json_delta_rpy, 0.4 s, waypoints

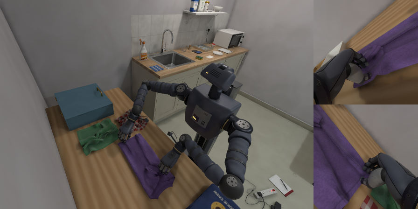R 531 -259 833, 18 7 -98, 91 37 19, 21, tips 15 29 124, 21 65 125, 4 65 125, -12 65 122, -28 68 109. L 454 50 838, 19 1 -98, -98 -6 -19, 21, tips 15 -29 124, 21 -64 125, 4 -65 125, -13 -65 122, -28 -67 109. Base. Camera 832 346 1690, -53 -58 -62, -78 62 9

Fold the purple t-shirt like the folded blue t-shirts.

{"right": {"position": {"x": -25.4, "y": 1.2, "z": -1.0}, "rotation": {"roll": -2.2, "pitch": 5.4, "yaw": 0.4}, "thumb": {"thumb_x": -0.1, "thumb_y": 0.2, "thumb_z": 0.0}, "index": {"index_x": -0.1, "index_y": 0.3, "index_z": 0.6}, "middle": {"middle_x": -0.2, "middle_y": 0.5, "middle_z": 0.2}, "ring": {"ring_x": 0.1, "ring_y": 0.1, "ring_z": 0.4}, "little": {"little_x": 0.1, "little_y": 0.1, "little_z": 0.0}}, "left": {"position": {"x": -27.0, "y": 1.6, "z": 2.9}, "rotation": {"roll": -0.4, "pitch": 6.0, "yaw": -0.5}, "thumb": {"thumb_x": 0.1, "thumb_y": 0.4, "thumb_z": 0.1}, "index": {"index_x": 0.0, "index_y": -0.2, "index_z": 0.0}, "middle": {"middle_x": 0.0, "middle_y": 0.1, "middle_z": 0.0}, "ring": {"ring_x": 0.0, "ring_y": -0.1, "ring_z": 0.0}, "little": {"little_x": 0.1, "little_y": -0.1, "little_z": 0.0}}}
